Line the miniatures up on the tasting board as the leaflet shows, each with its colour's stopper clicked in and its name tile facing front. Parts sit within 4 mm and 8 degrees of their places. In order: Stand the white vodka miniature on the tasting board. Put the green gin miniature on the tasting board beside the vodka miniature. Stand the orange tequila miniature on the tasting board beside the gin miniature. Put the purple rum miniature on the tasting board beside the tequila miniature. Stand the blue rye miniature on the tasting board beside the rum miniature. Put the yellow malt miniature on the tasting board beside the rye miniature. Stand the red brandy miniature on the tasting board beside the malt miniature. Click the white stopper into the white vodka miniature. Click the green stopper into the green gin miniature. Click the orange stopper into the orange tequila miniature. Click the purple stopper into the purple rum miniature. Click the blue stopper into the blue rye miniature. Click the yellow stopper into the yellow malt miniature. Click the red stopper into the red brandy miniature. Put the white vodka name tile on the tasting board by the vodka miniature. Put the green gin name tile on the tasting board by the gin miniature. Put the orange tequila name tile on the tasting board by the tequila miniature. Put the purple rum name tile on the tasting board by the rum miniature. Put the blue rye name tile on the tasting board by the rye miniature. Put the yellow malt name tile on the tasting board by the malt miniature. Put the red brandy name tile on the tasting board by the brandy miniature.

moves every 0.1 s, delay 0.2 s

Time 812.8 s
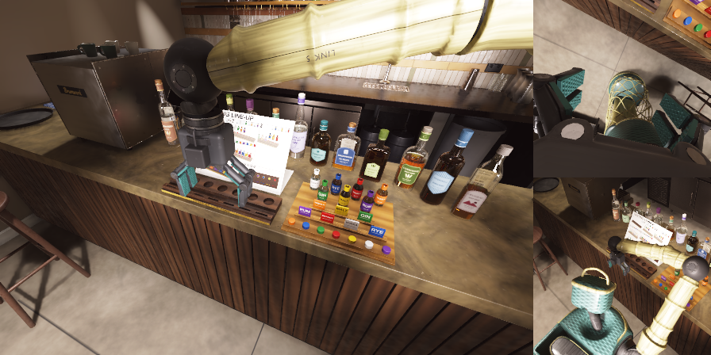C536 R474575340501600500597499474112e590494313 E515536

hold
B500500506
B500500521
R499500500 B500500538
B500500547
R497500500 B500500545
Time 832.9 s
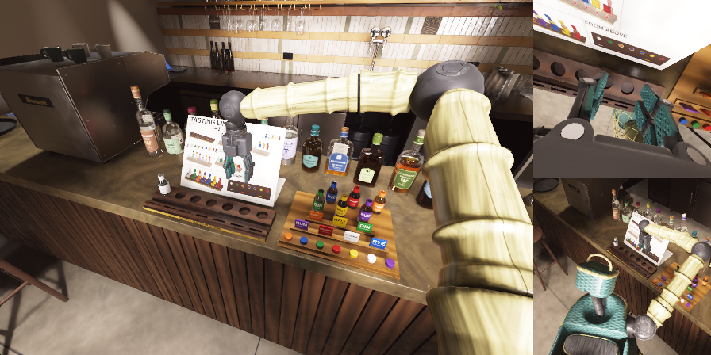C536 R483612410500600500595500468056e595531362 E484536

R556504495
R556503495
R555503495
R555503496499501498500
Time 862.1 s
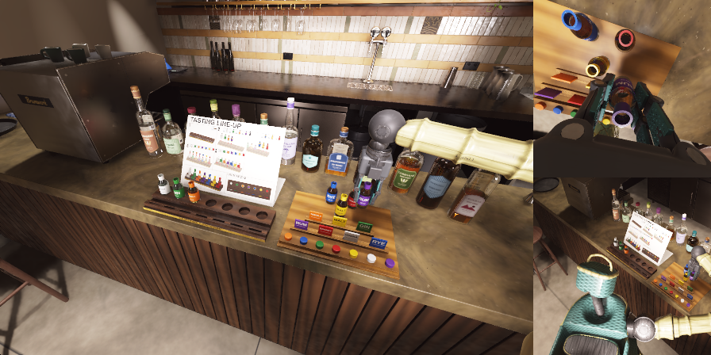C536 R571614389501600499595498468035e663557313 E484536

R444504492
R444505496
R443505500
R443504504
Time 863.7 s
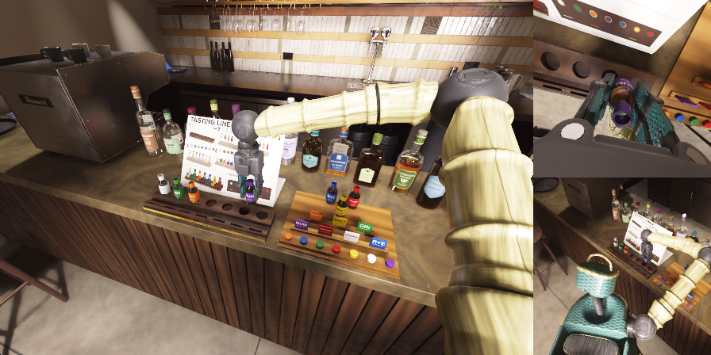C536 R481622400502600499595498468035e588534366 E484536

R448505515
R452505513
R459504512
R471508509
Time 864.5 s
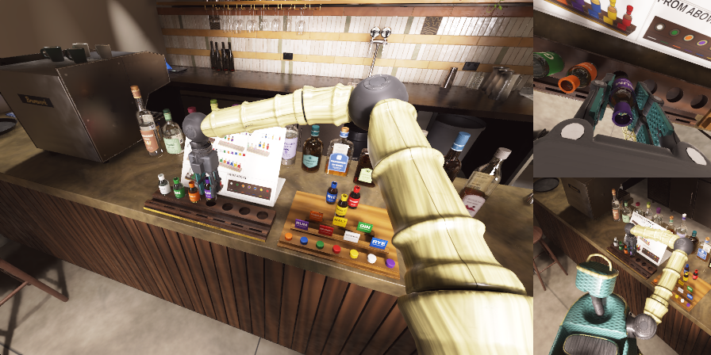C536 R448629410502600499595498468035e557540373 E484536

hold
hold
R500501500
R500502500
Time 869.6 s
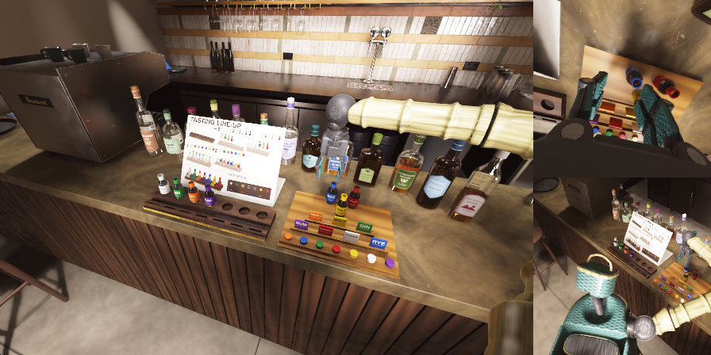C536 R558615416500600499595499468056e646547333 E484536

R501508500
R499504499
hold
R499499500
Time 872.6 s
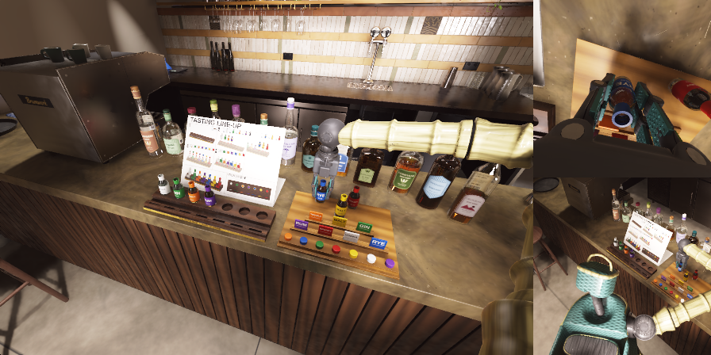C536 R545632412502600499595498468035e638549342 E484536

R445495486e467491523
R444495488e465492523
R443495490
R443494492
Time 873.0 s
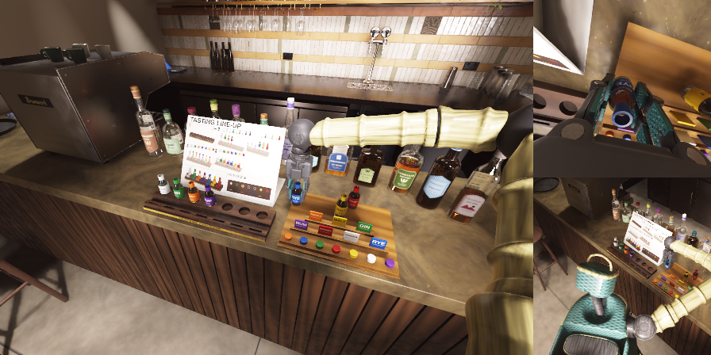C536 R518630406502600499595498468035e623544352 E484536

R443495494
R443495497
R444495498
R444494499
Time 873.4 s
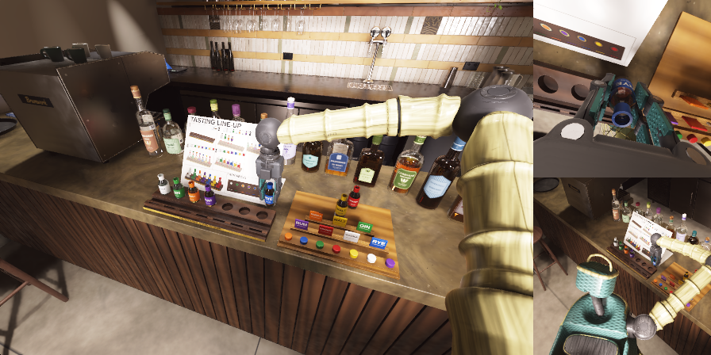C536 R497629404502600499595498468035e604539361 E484536

R445494500
R449495501
R457497501e464501510
R469502501e474505508
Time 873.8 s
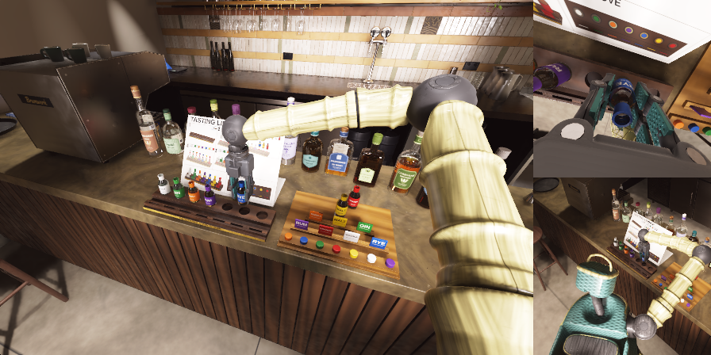C536 R471626404502600499595498468035e583537368 E484536

R480507501
R491510500
R497508500
R500504500
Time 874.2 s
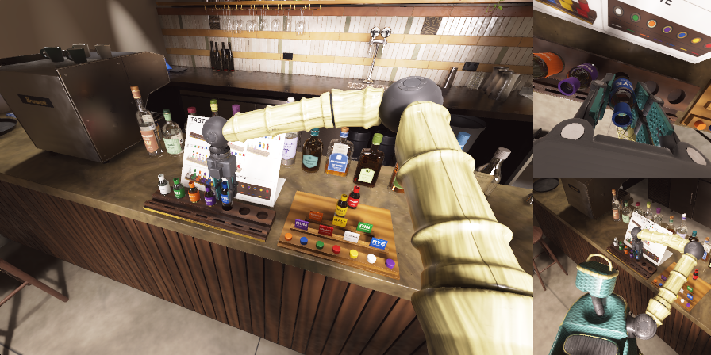C536 R464629404502600499595498468035e574539371 E484536

hold
hold
hold
R500501499
R500502499501500500500
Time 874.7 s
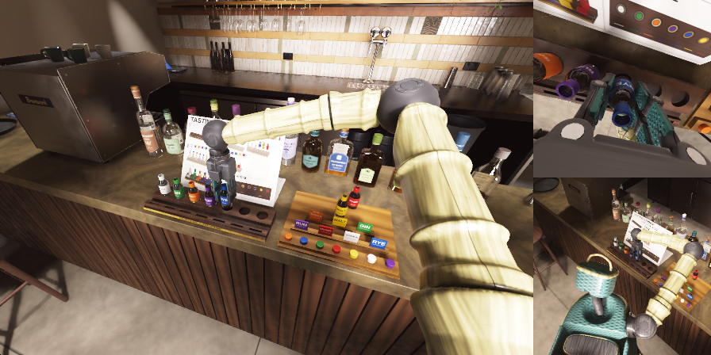C536 R464630404501600499595499468035e574540371 E484536

R500504500
R500505500
R500505499
R500505499
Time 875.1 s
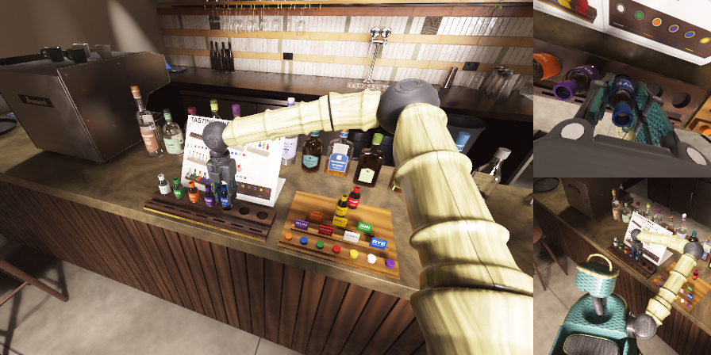C536 R464632405501600500595499468035e574541371 E484536

R500505500
R500505500
R499505500
R499504500
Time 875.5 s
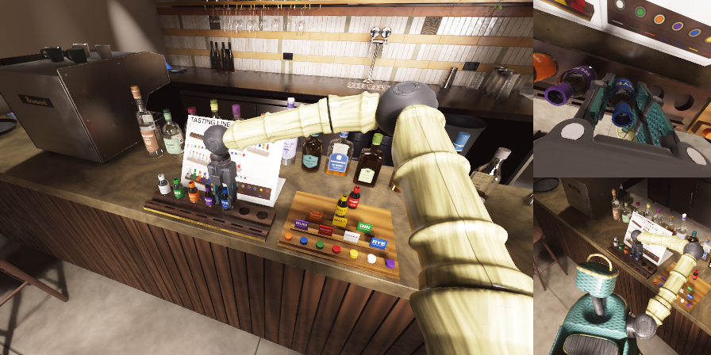C536 R464635404501600500595499468035e574542372 E484536

R500503500
hold
hold
hold
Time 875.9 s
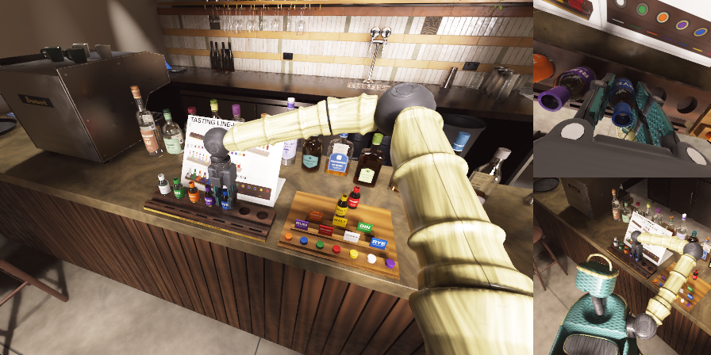C536 R464636405501600500595499468035e574542372 E484536

R499500499500500500517
hold
hold
R500499500
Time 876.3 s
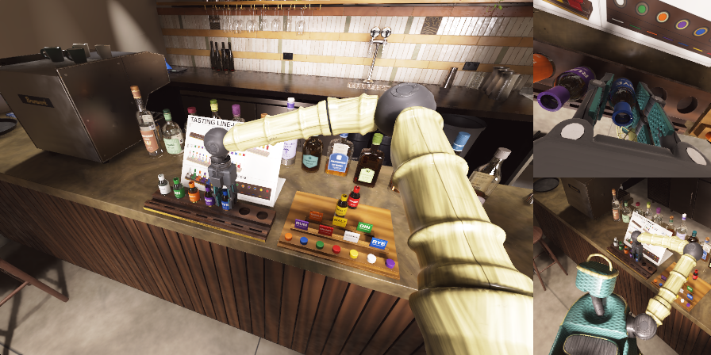C536 R464636404501600500595499468052e574542372 E484536

hold
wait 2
R500491500
R500480500
R501464499
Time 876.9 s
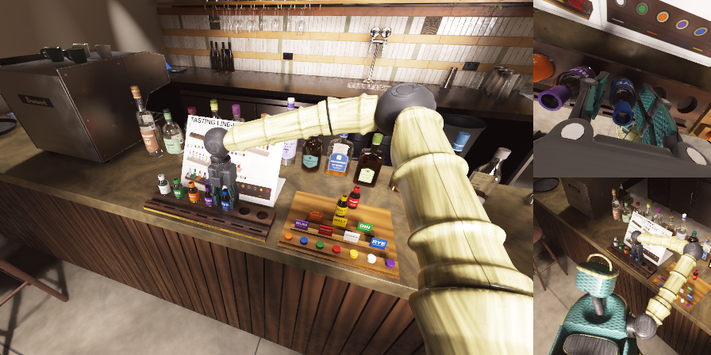C536 R464635404501600500595499468052e574542372 E484536

R504455497500500500504
R516455493
R530464488
R543480486
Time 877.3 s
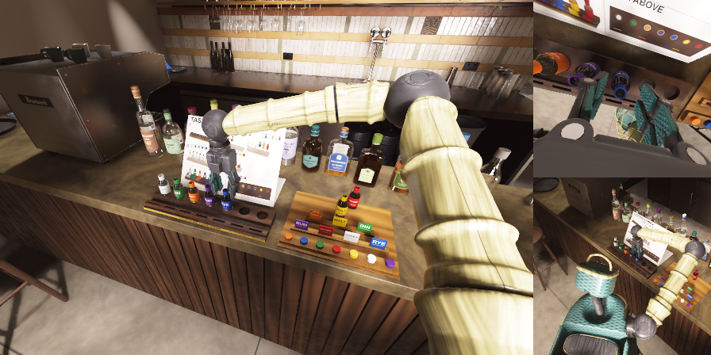C536 R467618403501600500595499468056e579534368 E484536

R550494485499500500500
R553501487
R554502491
R556503496
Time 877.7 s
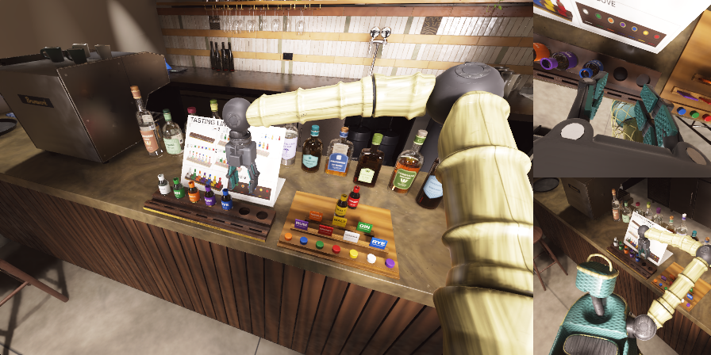C536 R487613397500600500595500468056e599532361 E484536

R556502499
R556502501
R555503502
R555502502e542517475
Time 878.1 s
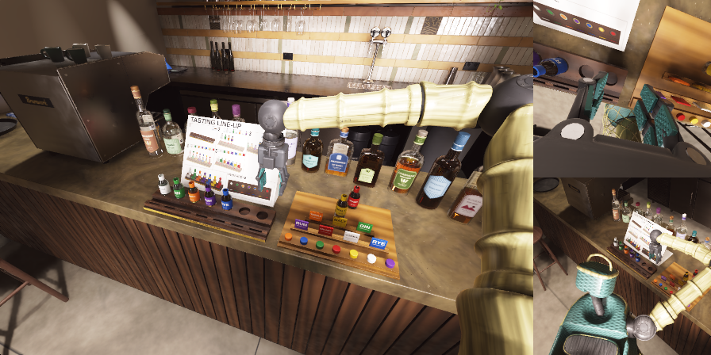C536 R510614397500600500595500468056e620536351 E484536

R555502502
R556502502
R555502501
R554502501
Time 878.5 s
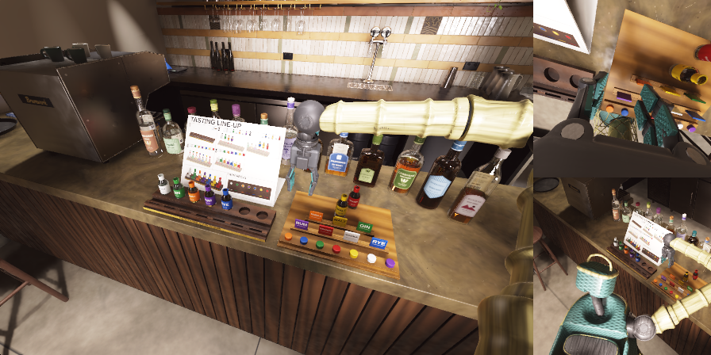C536 R534614398500600500595500468056e639543339 E484536

R553502502
R548502502
R541502501
R530506501
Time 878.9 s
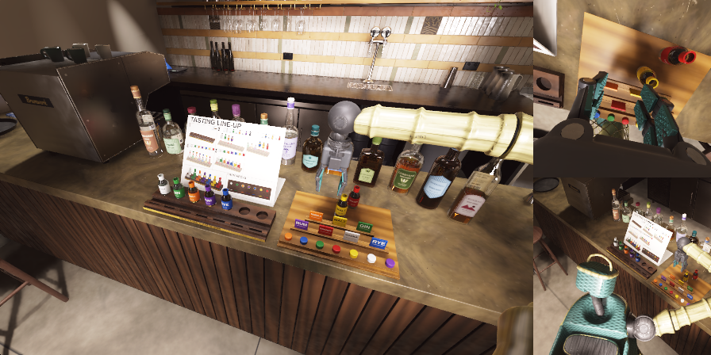C536 R556615398500600499595500468056e653550326 E484536

R519509500
R508510500
R502508500
R499505500500500499500
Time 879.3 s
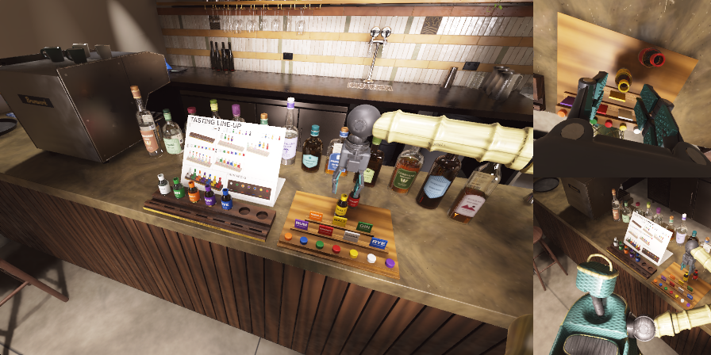C536 R566619399500600499595500468056e657554321 E484536

R499501500
hold
hold
R499506499
R499515499
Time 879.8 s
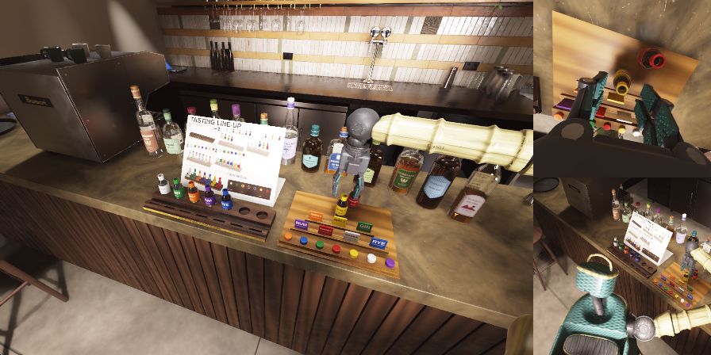C536 R566620399501600499595499468056e657554321 E484536

R500525500
R500532500
R500530500e499511504
R499524499500500500500
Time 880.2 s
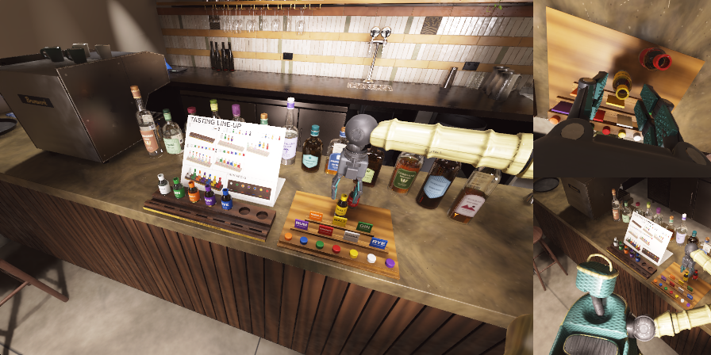C536 R566630399501600499595499468056e657556322 E484536

R499516499
R499509499
R499503500
hold
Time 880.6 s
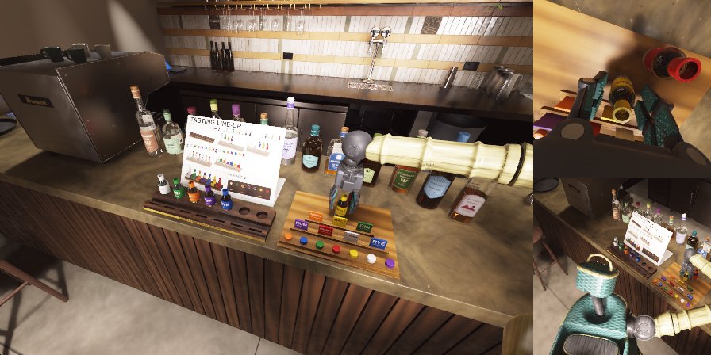C536 R566637399501600499595499468056e657559323 E484536

hold
R500500499500500500468
hold
hold
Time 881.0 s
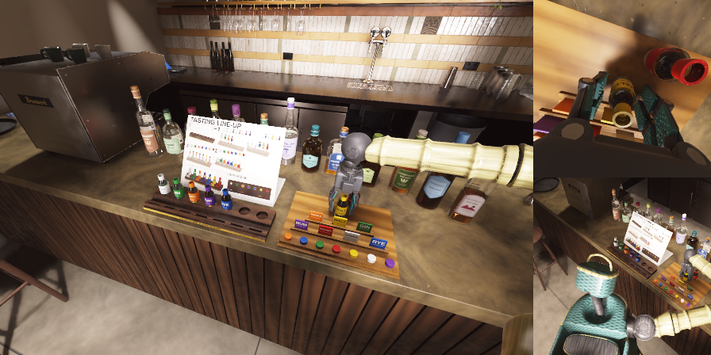C536 R566638399501600499595499468056e657559323 E484536

hold
hold
hold
R498491500
R497481500
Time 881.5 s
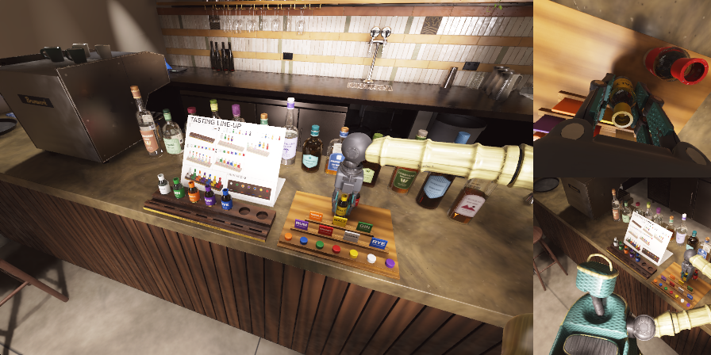C536 R566638399501600499595499468035e657559323 E484536

R489467499
R478460499
R463468500
R451482501
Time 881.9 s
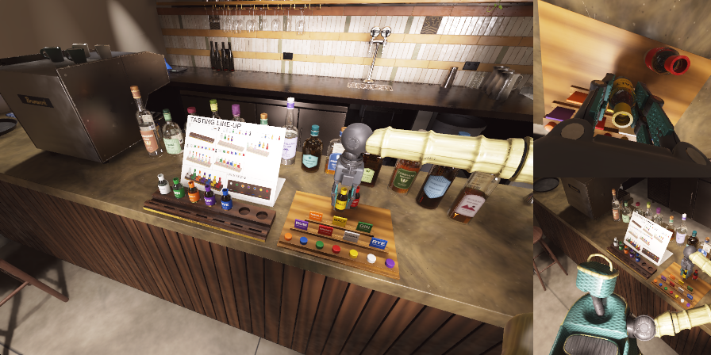C536 R560624399501600499595499468035e655555325 E484536

R445495501
R445501500
R446503499e463489532
R445502500
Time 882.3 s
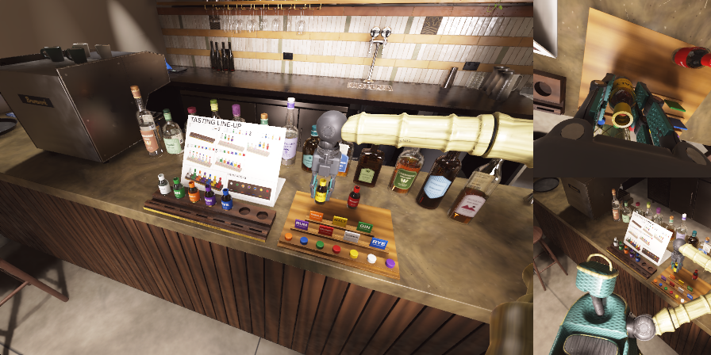C536 R537622399502600499595498468035e641545338 E484536

R444503500
R444503500
R445503500
R445502500
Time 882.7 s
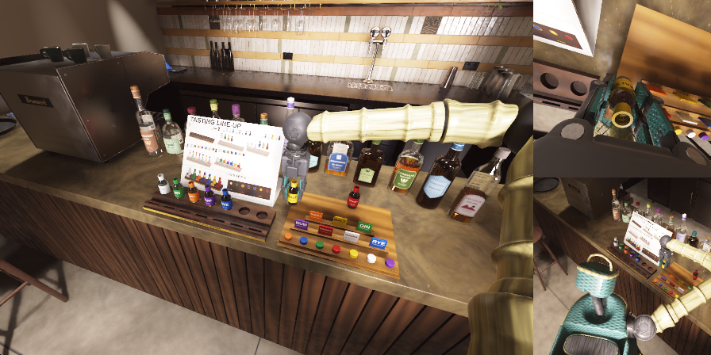C536 R517623399502600499595498468035e623540351 E484536

R446503500
R448504500e458499521
R453502501
R460503500
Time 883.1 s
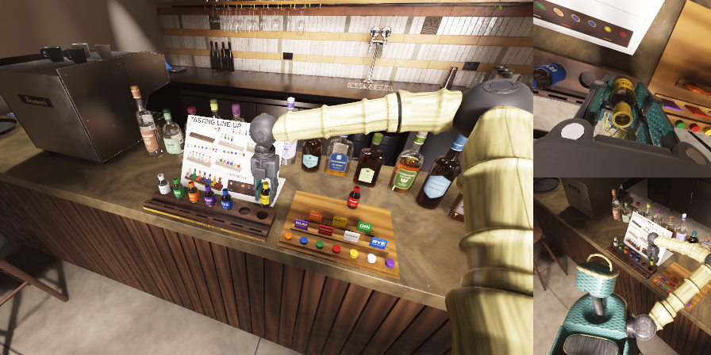C536 R494625399502600499595498468035e603538361 E484536

R471506500
R482511500
R492511500
R498508500
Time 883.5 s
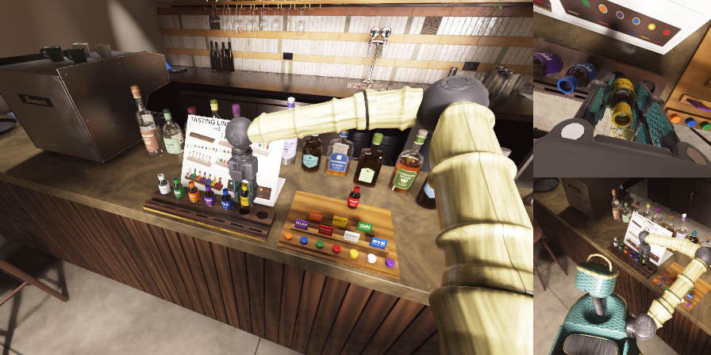C536 R481628399502600499595498468035e591538366 E484536

R500503500
hold
hold
R500501500
